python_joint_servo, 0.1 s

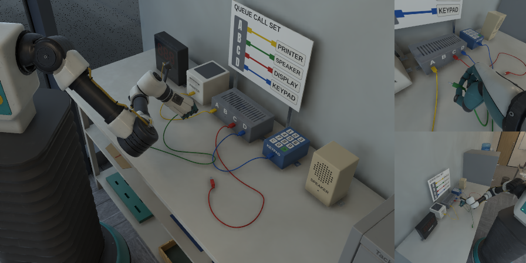R joints -23 45 113 -2 -87 138, 319 -519 103, 44 -10 -89, -31 -95 -5, 1, tips 19 34 106, 19 54 108, 7 45 63, -10 43 56, -22 41 51. Torso joints 407. Base. Camera -966 -700 1119, 75 8 -65, 11 -99 0
arm.servo_j([-0.406, 0.787, 1.977, -0.026, -1.512, 2.406])
arm.gripper.move(0.001)
arm.move_thumb(0.019, 0.034, 0.106)
arm.move_index(0.019, 0.054, 0.108)
arm.move_middle(0.007, 0.045, 0.063)
arm.move_ring(-0.010, 0.043, 0.056)
arm.move_little(-0.022, 0.041, 0.051)
torso.move(0.407)
base.move(0.000, 0.000, 0.000)

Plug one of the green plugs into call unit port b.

arm.servo_j([-0.199, 0.708, 1.742, -0.026, -1.611, 2.435])
arm.gripper.move(0.000)
arm.move_thumb(0.019, 0.040, 0.101)
arm.move_index(0.021, 0.042, 0.100)
arm.move_ring(-0.011, 0.042, 0.056)
arm.move_little(-0.021, 0.041, 0.051)
